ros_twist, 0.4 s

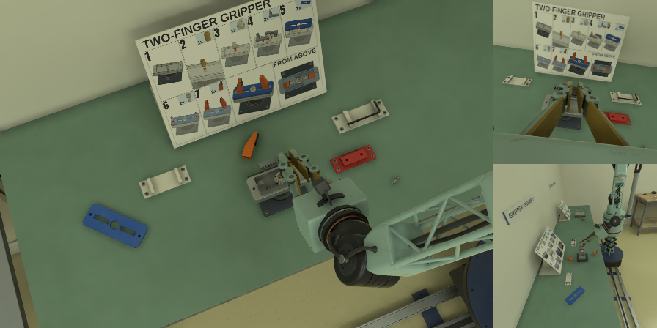R 836 320 162, 66 -48 -57, -59 -81 -1, 11. Base. Camera 680 740 1244, 20 -31 -93, -85 -52 -1

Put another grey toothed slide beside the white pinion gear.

twist: {linear: {x: -0.046, y: -0.042, z: -0.062}, angular: {x: -0.01, y: -0.01, z: 0.02}}
gripper: {position: 0.000}
cmd_vel: {linear: {x: 0.000, y: 0.000}, angular: {z: 0.000}}
